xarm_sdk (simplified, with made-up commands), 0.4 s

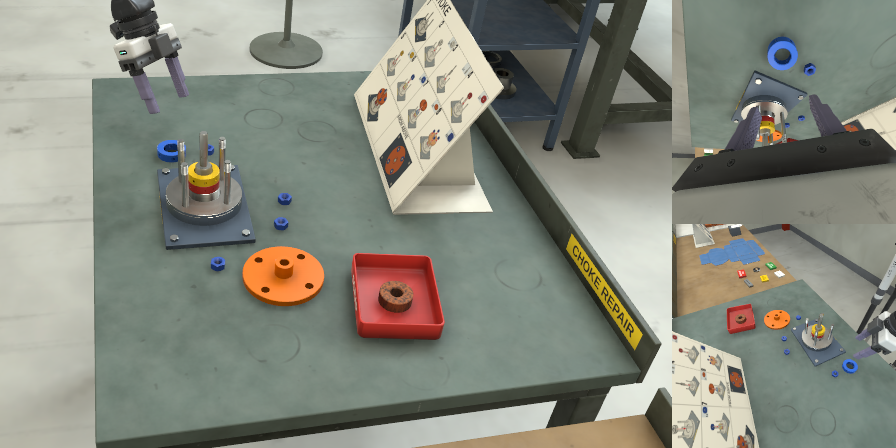R 662 40 129, 23 -37 -90, 84 54 -1, 68. Base. Camera 323 -1219 896, 39 68 -62, 90 -43 10
arm.set_servo_cartesian([661.5, 40.1, 129.1, -179.7, 25.7, 122.7])
arm.set_gripper_position(525)
base.move(0.0, 0.0, 0.0)

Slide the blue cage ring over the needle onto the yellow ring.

arm.set_servo_cartesian([660.8, 57.7, 74.0, -179.8, 25.4, 122.7])
